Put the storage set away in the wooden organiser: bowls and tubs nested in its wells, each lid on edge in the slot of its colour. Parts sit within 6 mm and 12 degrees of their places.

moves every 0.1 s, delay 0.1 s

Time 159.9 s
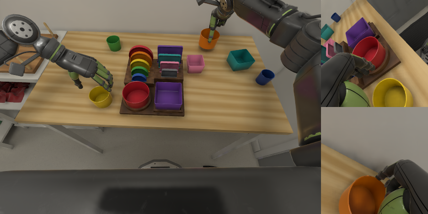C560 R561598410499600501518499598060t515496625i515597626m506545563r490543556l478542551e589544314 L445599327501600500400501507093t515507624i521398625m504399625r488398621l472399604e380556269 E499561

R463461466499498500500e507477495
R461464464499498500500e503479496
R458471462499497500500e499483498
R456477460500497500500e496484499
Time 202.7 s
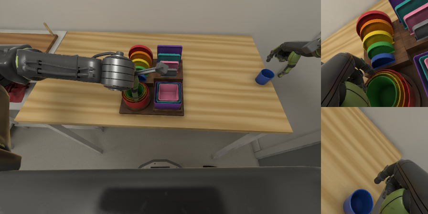C560 R620600358499600500480499598047t515504625i515589625m506543574r490540566l479539560e637541260 L481602328500600501523501403053t515500625i515407625m506456574r490459566l479461559e409550304 E499561

R500514500
R500517500
R499516499
R499511499t500504500i500494500
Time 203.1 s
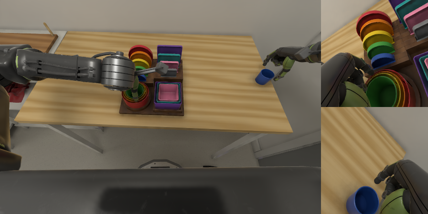C560 R620607358499600500479500598047t515504625i515589625m506543574r490540566l479539560e637542261 L481602328500600501523501403053t515500625i515407625m506456574r490459566l479461559e409550303 E499561

R499505499t500510500i500488500
R499501499t500510500i500488500
Rt500510500i500490500
Rt500500499i500498500
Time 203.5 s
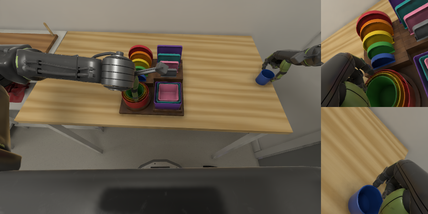C560 R620609358499600500480500598035t515511625i515579625m506543574r490540566l479539560e637542261 L481602328500600501523501403053t515500625i515407625m506456574r490459566l479461559e409550304 E499561

Rt500506499i501492499m500500499r500500498l500500499
Rt501513499i502485498m500500497r500500497l500500497
R498497499t501517498i502484497 L498498499
R496490499t501519498i502482497m500500497r500500497 L497492500
R492482498500499500500t501520498i501482497m500500497r500500497l501501498 L493486502500500499500
